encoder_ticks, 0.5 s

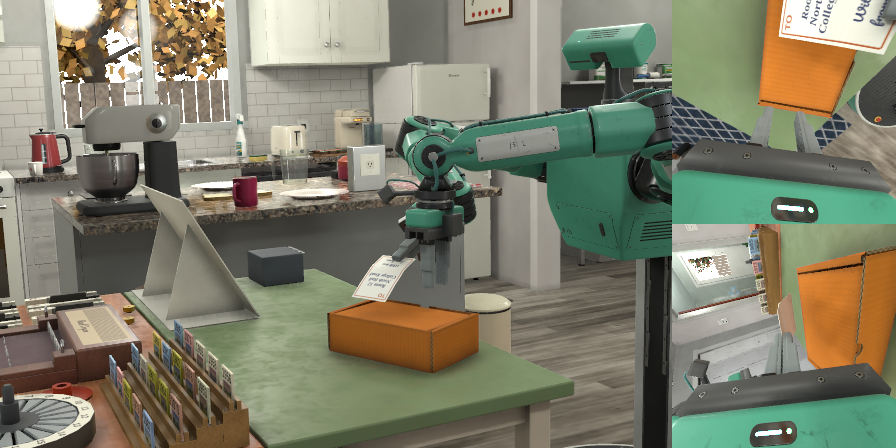R joints 101 -4 -109 84 28 -48 5, 689 250 162, 78 50 -38, -32 -20 -93, 0. L joints 117 47 -121 79 108 -82 -30, 679 390 149, 3 2 -100, -84 -55 -3, 30. Torso joints 520. Base. Camera 1220 1675 457, -27 -95 -15, -96 28 -4
3203,2004,806,2999,2366,1507,2103,0,3375,2580,670,2950,3273,1114,1706,30,520,0,0,2048

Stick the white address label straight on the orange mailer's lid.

3179,1967,798,2949,2351,1523,2110,3,3375,2580,670,2950,3273,1113,1706,30,520,0,0,2048
